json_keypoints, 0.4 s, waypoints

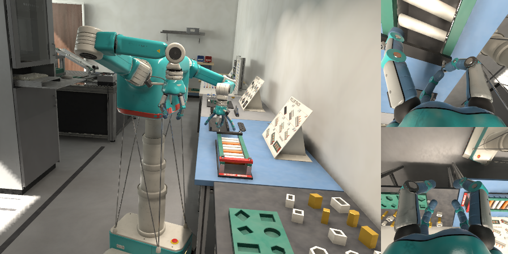R 301 -488 301, 0 0 -100, 45 89 0, 49, tips 0 -31 123, 31 0 123, 0 31 123, -31 0 123. L 333 150 100, 0 0 -100, -15 -99 0, 8, tips 0 11 111, 86 0 116, 0 -11 111, -86 0 116. Base. Camera 697 -1468 559, -30 91 -27, 94 33 6
{"right": {"points": [301.6, -487.8, 421.2, 285.9, -518.5, 301.2, 316.8, -457.3, 301.1], "thumb": [0.0, -30.9, 122.5], "index": [30.8, 0.0, 122.6], "middle": [0.0, 31.0, 122.7], "ring": [-30.9, 0.0, 122.7]}, "left": {"points": [333.0, 150.2, 219.6, 330.7, 136.4, 99.6, 334.8, 164.0, 99.6], "thumb": [0.0, 10.6, 111.5], "index": [85.8, 0.0, 115.5], "middle": [0.0, -10.7, 111.5], "ring": [-85.8, 0.0, 116.1]}, "base": [0.0, 0.0, 0.000]}

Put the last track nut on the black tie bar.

{"right": {"points": [301.6, -487.5, 421.3, 285.8, -518.2, 301.4, 316.8, -457.0, 301.3], "thumb": [0.0, -30.6, 122.5], "index": [30.9, 0.0, 122.6], "middle": [0.0, 30.4, 122.6], "ring": [-30.3, 0.0, 122.6]}, "left": {"points": [332.5, 149.7, 216.5, 330.6, 139.8, 96.5, 333.8, 159.6, 96.5], "thumb": [0.0, 7.1, 108.7], "index": [85.9, 0.0, 115.5], "middle": [0.0, -7.4, 109.3], "ring": [-85.5, 0.0, 116.1]}}
